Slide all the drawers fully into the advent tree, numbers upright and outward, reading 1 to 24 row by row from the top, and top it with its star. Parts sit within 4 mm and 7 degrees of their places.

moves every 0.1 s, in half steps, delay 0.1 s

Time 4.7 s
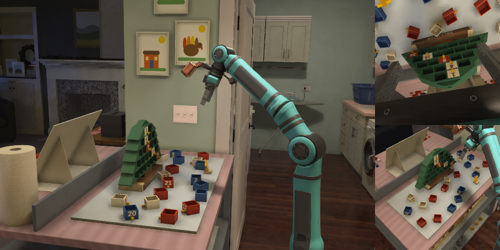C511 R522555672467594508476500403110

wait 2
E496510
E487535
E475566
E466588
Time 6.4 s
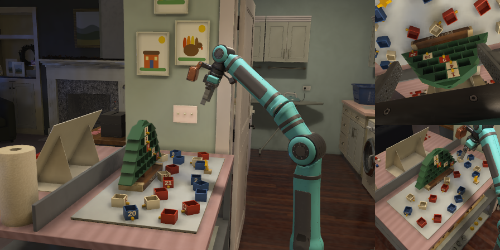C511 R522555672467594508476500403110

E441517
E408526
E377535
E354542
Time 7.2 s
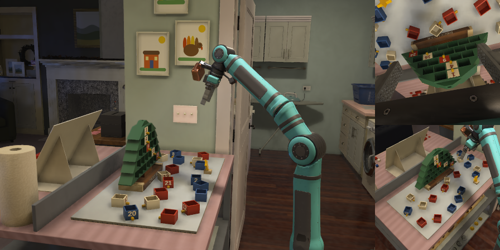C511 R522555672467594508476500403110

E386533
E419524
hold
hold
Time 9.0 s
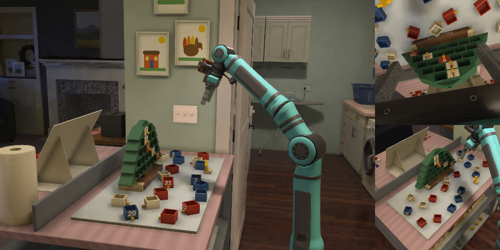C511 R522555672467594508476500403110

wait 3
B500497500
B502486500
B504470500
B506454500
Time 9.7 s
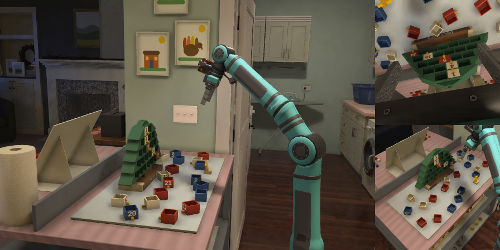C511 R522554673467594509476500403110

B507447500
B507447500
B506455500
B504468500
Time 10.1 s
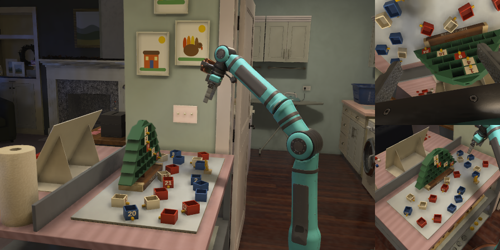C511 R526555694467594508476500403110

B502485500
hold
hold
hold
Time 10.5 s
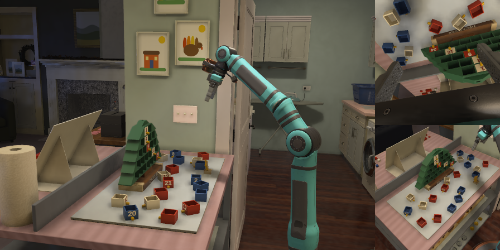C511 R528555701467594508476500403110

hold
hold
hold
hold
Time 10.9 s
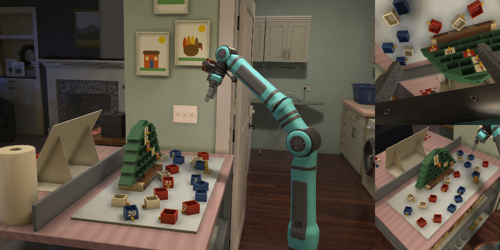C511 R528555701467594508476500403110

R498508500501498502500
R493520504501494502489
R483544510503486507500
R471568518502478511479
R459596525501470515500
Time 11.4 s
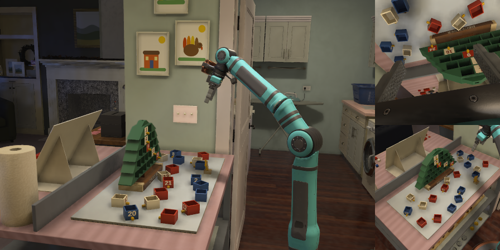C511 R526559703465593507480500402090

R453614531502464517488
R448626535501460519500
R445630536502460520492
R446632535498460521500
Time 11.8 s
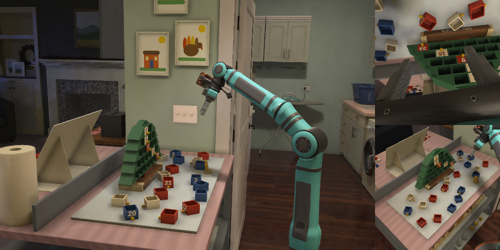C511 R518578708455589499501500400069

R446632535498460521497
R446632534497460521500
R444632536497458519500
R446630536494458518500
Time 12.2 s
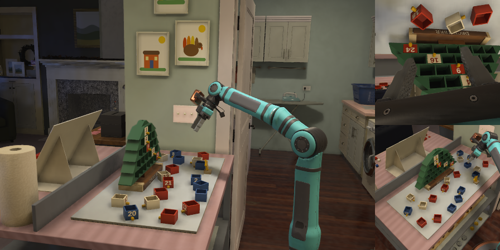C511 R510598713447584488522500402065

R445630536493460517500
R445630534491460518500
R446630534490462518500
R453620531491464516500
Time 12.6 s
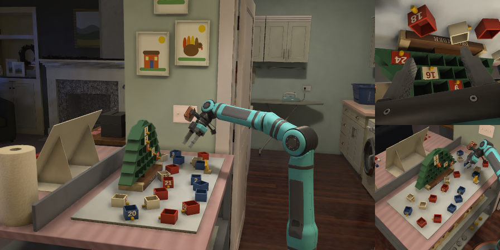C511 R499623720444577470547500412065

R461606526492470511500
R474580516494478508500
R484554509497486505500
R493528503
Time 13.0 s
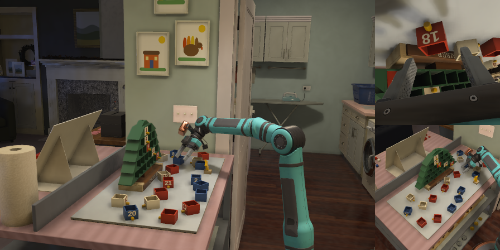C511 R492641725445571457561500421065

hold
hold
hold
hold
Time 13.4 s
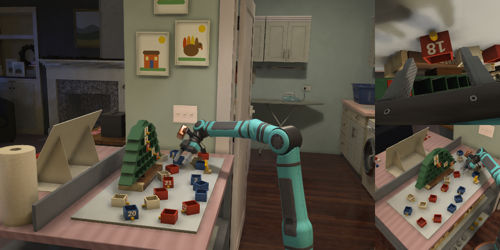C511 R491644725445571456562500422065

hold
hold
R502496496
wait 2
R495502494
R490512490
R479524483
R476534478500498500494
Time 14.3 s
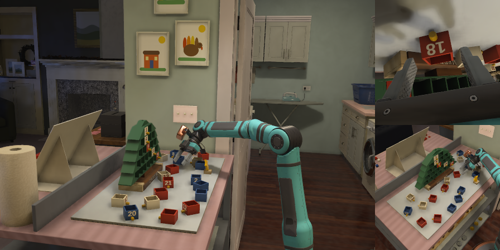C511 R490645724445571456562500422065

R476532478
R482526483
R490514490
hold
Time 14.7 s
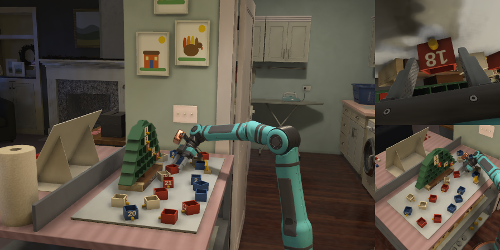C511 R487650722445571455563500422059

hold
hold
R502496496500500500485
hold
hold
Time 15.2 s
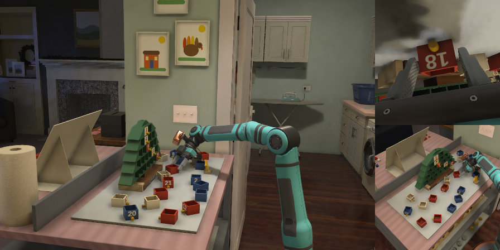C511 R486651722445571455563500422058

R500498497
hold
R502498499500500500493
R502498499500500500504
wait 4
R500484497500502500500
R501468494500504500500
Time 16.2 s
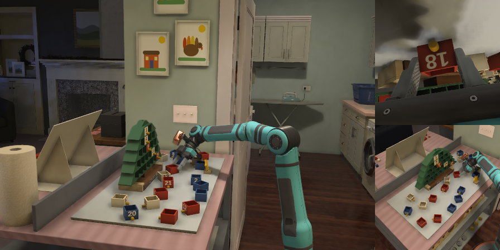C511 R486651721445571455563500422050

R498444487501510502500
R495428474501514502500
R487426447501522502500
R481436420500530500500
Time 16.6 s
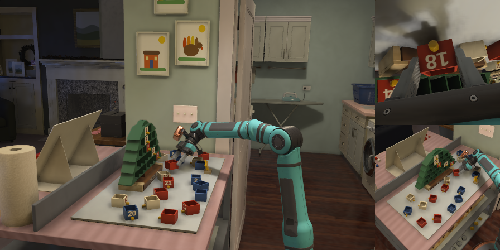C511 R485642719443571458559500419050

R471458390500538500500
R465478368501542501500
R460492355501546501500
R462496352502546501500
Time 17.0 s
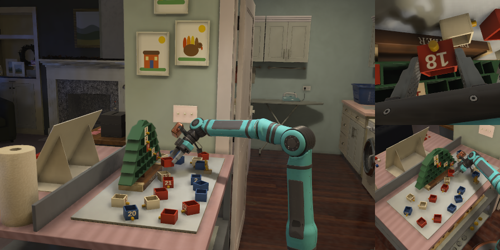C511 R479636698435571474537500407050

R461496352500546500500
R461498354500544500500
R461498355499544502500
R461498358499544502500
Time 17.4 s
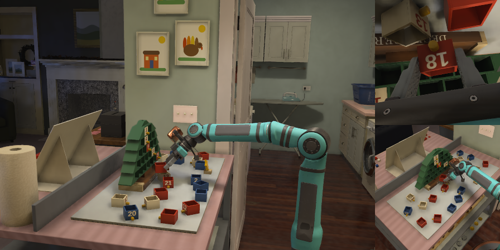C511 R473636674430571492511500401050

R462496362499542502500
R462496370499540502500
R461496391500534502500
R463496417500526502500
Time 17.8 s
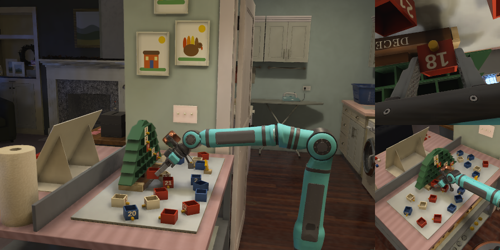C511 R466636652430571509488501401050

R469496450500516500500
R478498476498510500500
hold
hold
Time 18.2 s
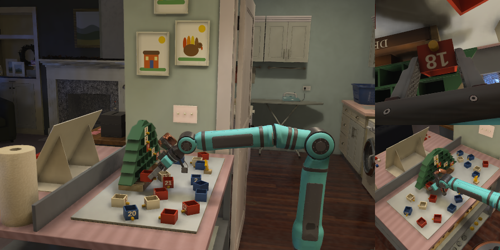C511 R461636646431571514480500402050

hold
hold
R502498500
hold
R502498502
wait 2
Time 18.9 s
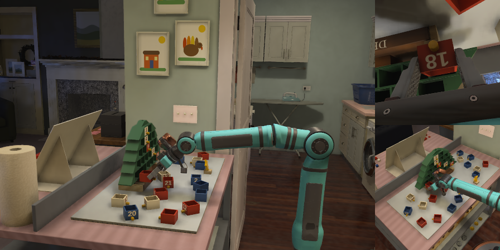C511 R461636646431571514480500402050

hold
hold
R490498504
R480498505
R472500507
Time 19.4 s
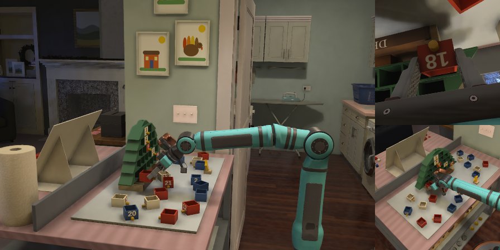C511 R460636647431571514480500402050

R474498507
R478496505
R480496505
R472498505
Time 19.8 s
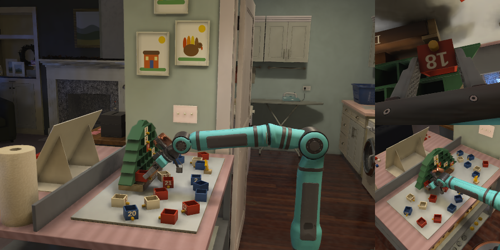C511 R455636648431571514480500402050

R464498509
R460498508
R466498509
R480496505
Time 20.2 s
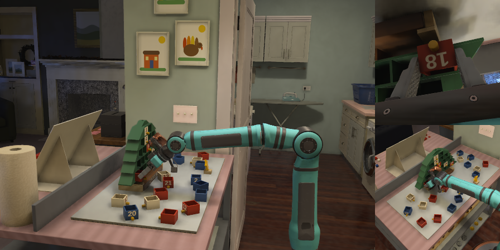C511 R449637649431571514480500402050

hold
hold
hold
R502498500500500500510
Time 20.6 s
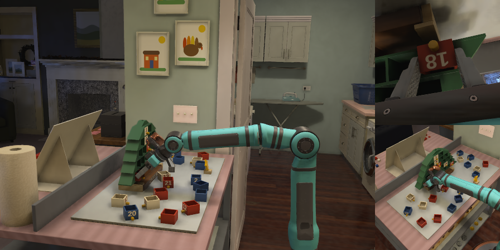C511 R447636649431571514480500402050

R502498500500500500508
hold
hold
R506498498
R520498497
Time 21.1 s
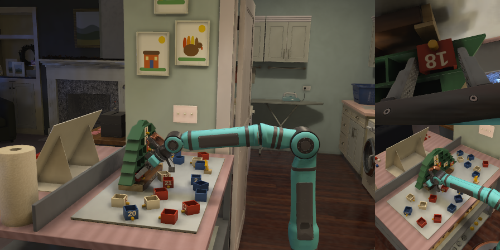C511 R447636649431571514480500402058

R534500493
R538500494
R530500493
hold
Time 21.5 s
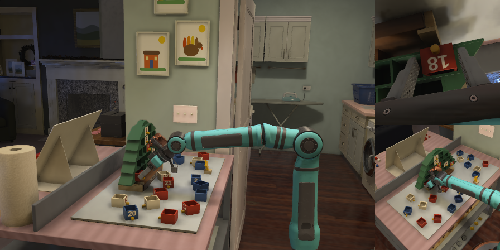C511 R451637648431571514480500402058

R506498498500500500463
R500496500
R496496502
R486496503
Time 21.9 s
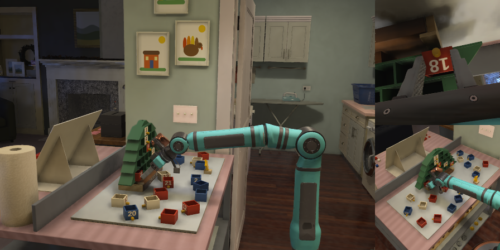C511 R453637648431571514480500402021

R476498505
R470498507
R474498507
R480498505
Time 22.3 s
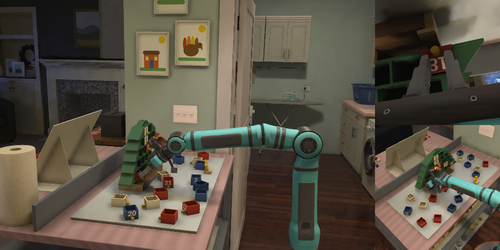C511 R449637649431571514480500402021

R488498504
hold
R500496500
hold
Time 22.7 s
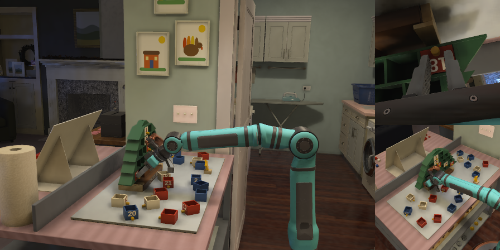C511 R446637649431571514480500402021

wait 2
R512498496
R522498489500498500513
R531500469
R530502445500496500532
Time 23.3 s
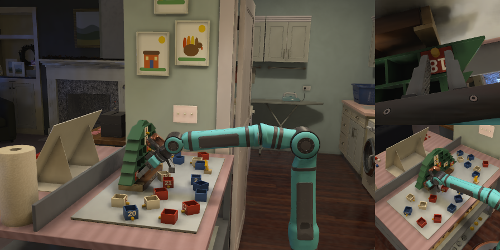C511 R448637648431571514480500402032

R516506415500494500500
R497510390500494500511
R477512369500492500500
R465516361500492500500
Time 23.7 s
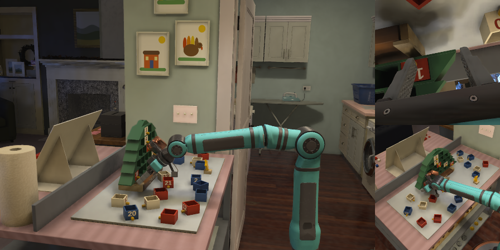C511 R450639631430571512483500401064

R463518371500492500500
R469520391
R479518422498496500500
R487514450
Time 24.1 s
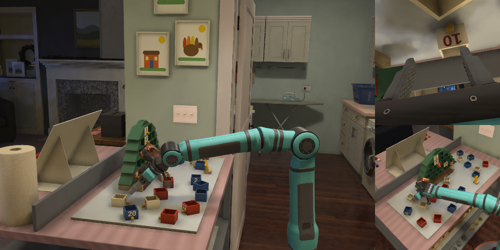C511 R444642613430571510486501401064

R494508475
hold
hold
hold
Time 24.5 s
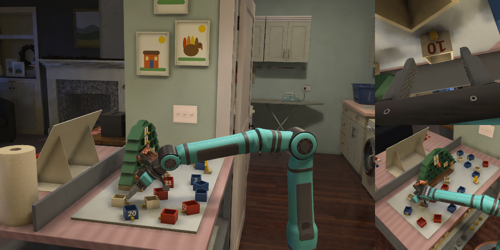C511 R443644609430571509487500401064

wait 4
R504496502
hold
hold
R496504502
R490512503
R477526505
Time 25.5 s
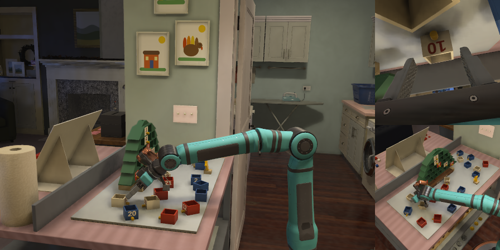C511 R442644609430571509487500401064

R471534507500500500495
R471532507
R477526505
R490512503500502502500
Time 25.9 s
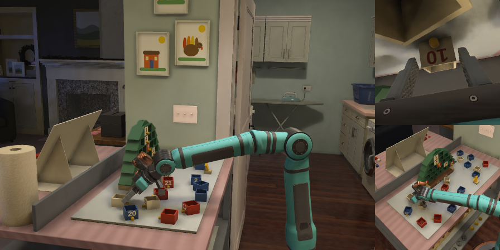C511 R437650610431571509487500401059

R498504502
hold
hold
hold
R502496502500500500485
